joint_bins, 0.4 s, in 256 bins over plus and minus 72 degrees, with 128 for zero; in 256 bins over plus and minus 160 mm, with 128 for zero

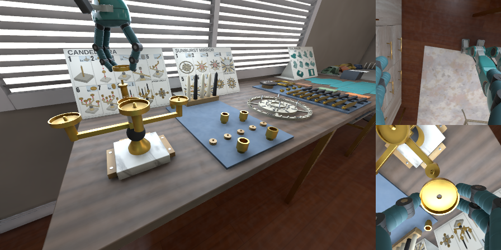R joints 99 33 -62 48 83 -98 -8, 625 -132 231, 0 0 -100, 72 69 0, 43, tips 0 -30 145, 12 30 146, -12 30 146. L joints 87 137 -54 120 -55 102 -77, 221 468 396, 0 0 -100, 0 -100 0, 126, tips 0 75 145, 12 -74 147, -12 -74 147. Torso joints 465. Base. Head -34 30. Camera 182 -51 278, 72 -48 -50, -56 -83 0

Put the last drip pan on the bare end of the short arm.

126 131 129 137 129 128 134 56 128 128 128 128 128 128 128 128 128 128 128 128 128 128 128 128 255 128 128 128 128 128 128 128 128 128 128 128 128 128 128 128
